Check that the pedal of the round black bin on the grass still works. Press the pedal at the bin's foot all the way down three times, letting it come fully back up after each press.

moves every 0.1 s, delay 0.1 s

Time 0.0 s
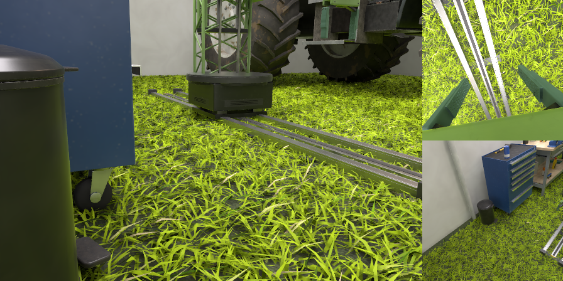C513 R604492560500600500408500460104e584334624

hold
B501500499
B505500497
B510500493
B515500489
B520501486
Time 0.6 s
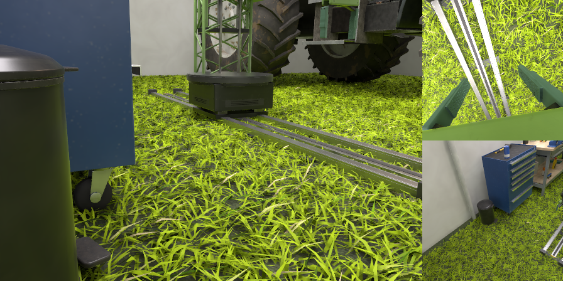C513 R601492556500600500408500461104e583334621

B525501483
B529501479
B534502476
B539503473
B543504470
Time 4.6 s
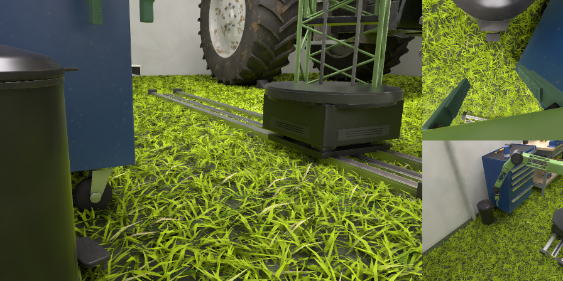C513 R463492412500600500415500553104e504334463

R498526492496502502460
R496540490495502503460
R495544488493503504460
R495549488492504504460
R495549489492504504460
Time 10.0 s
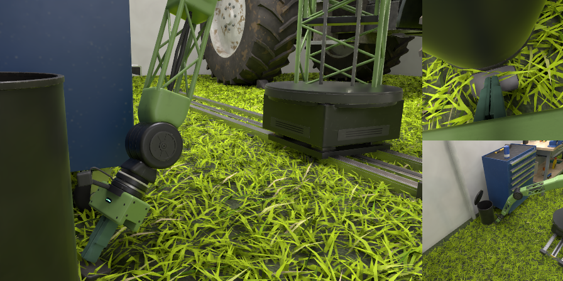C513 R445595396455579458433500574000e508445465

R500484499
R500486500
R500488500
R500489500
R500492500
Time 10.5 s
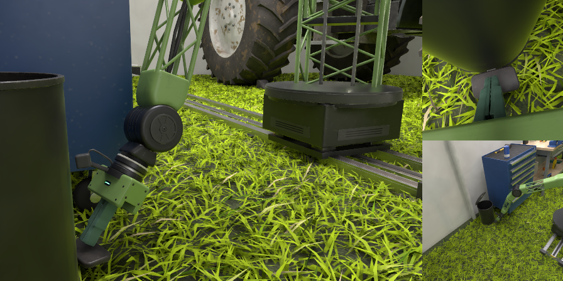C513 R445587395455579458433500574000e506435463

R500494500
hold
R500501500
R500503500
R500505500
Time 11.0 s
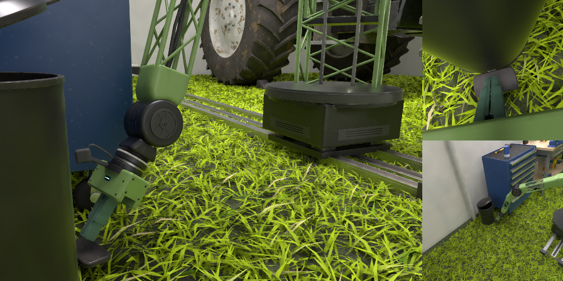C513 R445586396455579459433500574000e505432462

R500506499
R500507500
R500506500
R500506500
R500507500
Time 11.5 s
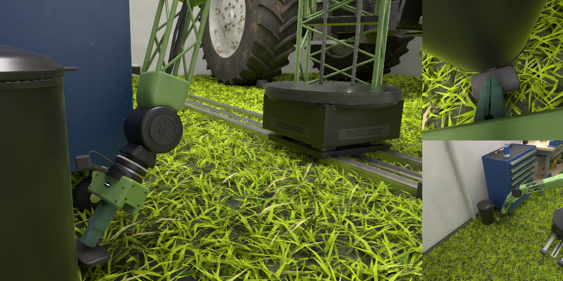C513 R445589395455579459433500574000e506436463

R500509500
R500513501
R500517501
R500518501
R500518500
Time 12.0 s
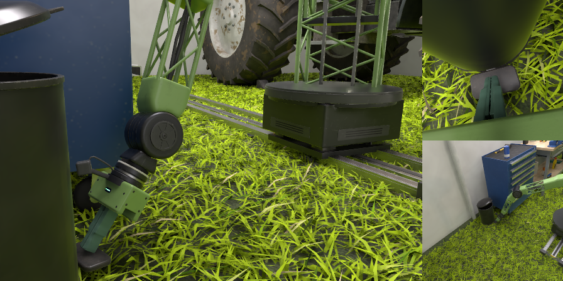C513 R445592395455579458433501574000e507439464

R500515500
R500513501
hold
R500508501
hold
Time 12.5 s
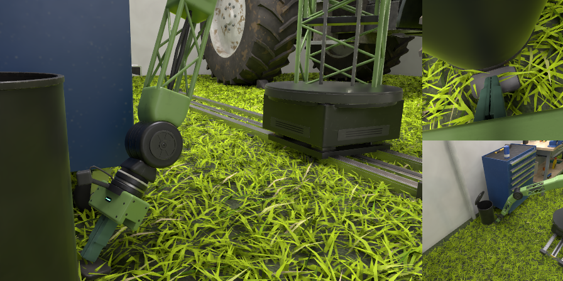C513 R445596395455579458433500574000e508444465

R501506501
R501506501
hold
R501506501
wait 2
R500502501
R501497501
R501490501
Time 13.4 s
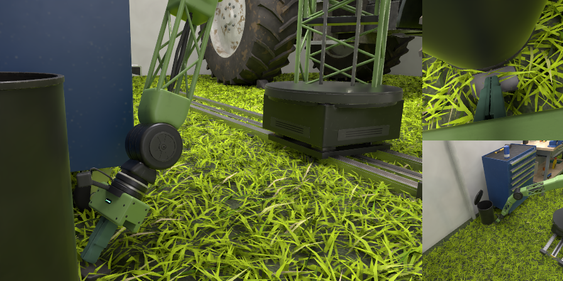C513 R445596395455579458433500574000e508445466

R500485500
R499484500
R500486500
R500487500
R500489500
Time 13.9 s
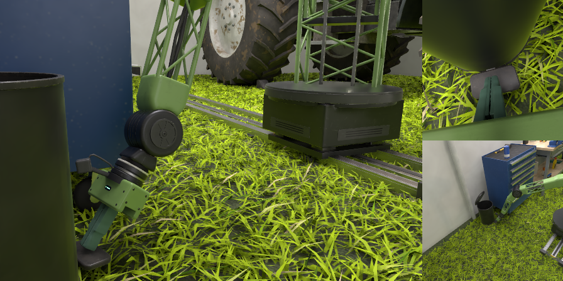C513 R445589395455579458433500574000e506437463

R500492500
R500495500
hold
R500501500
R500503500
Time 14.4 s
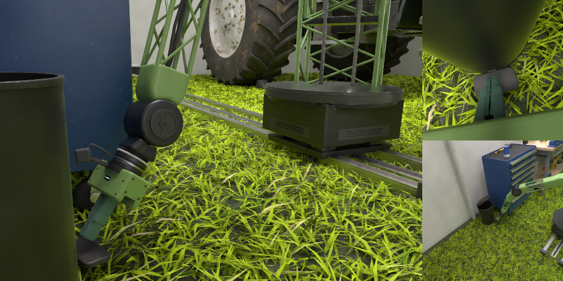C513 R445585395455579459433500574000e505432462

R500505500
R500506500
R500506500
R500506500
R500507500
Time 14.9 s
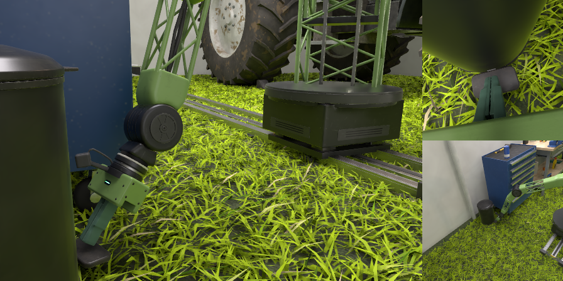C513 R445588395455579459433500574000e506435463

R500508500
R500508500
R500513500
R500517500
R500518500
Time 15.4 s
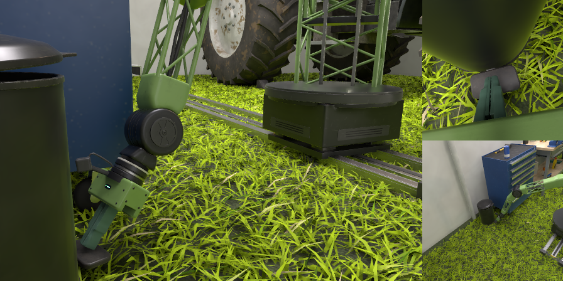C513 R445590395455579458433500574000e507438464

R500518500
R500515500
R500513500
R500510500
hold
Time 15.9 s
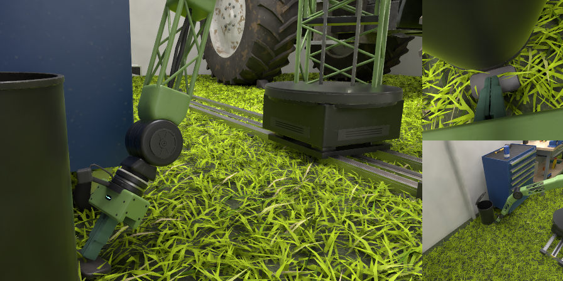C513 R445595395455579458433500574000e508444465

R500506500
R500506501
hold
R501506501
hold
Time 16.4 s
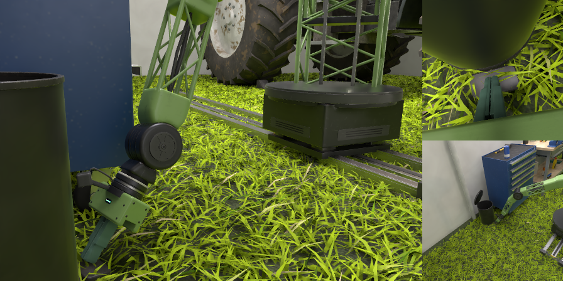C513 R445596395455579458433500574000e508445466

hold
R500502501
R500497501
R500489501
R500482500
R501477500
R503475503500500500540
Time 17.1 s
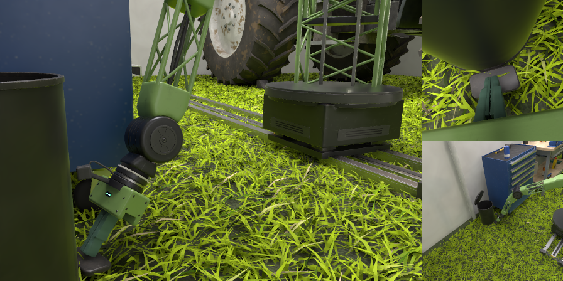C513 R445592395455579458433501574000e507440464

R508469508500500500540
R514466514501499500540
R520465520501499500540
R525469527500500500540
R529473531500500500540
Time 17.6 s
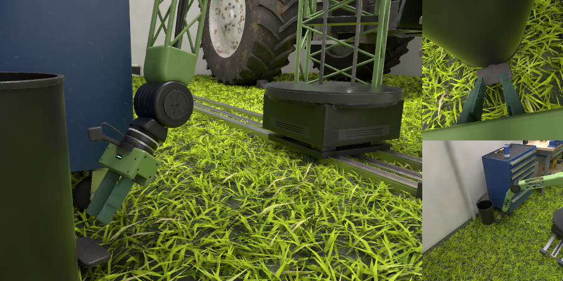C513 R451575401455579458432500573038e504417459

R531477531500499500540
R527482526501499500537
R520488520
R511495511
hold
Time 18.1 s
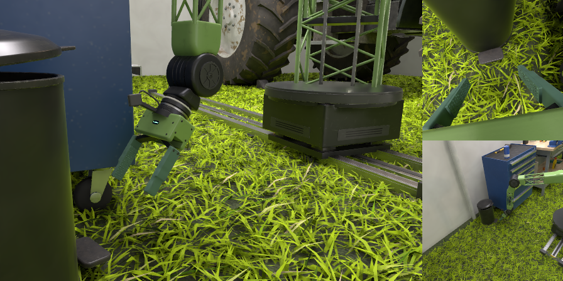C513 R465564416455579458432500573104e504400456

hold
hold
hold
hold
hold
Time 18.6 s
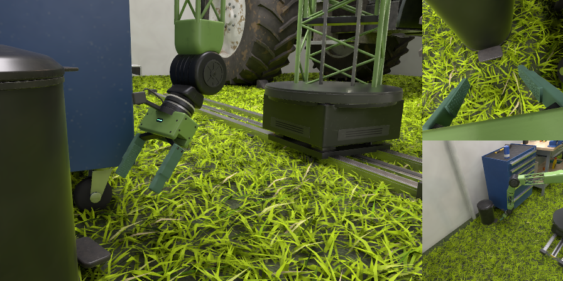C513 R466563416455579458432500573104e504399456

hold
hold
hold
hold
hold
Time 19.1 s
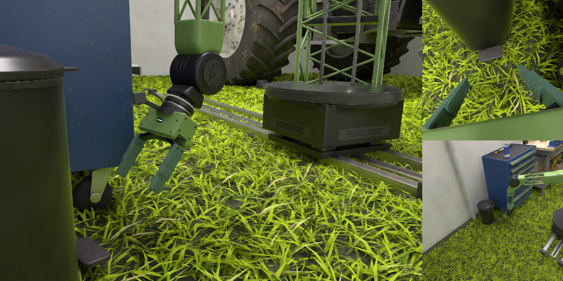C513 R466563416455579458432500573104e504399456

done
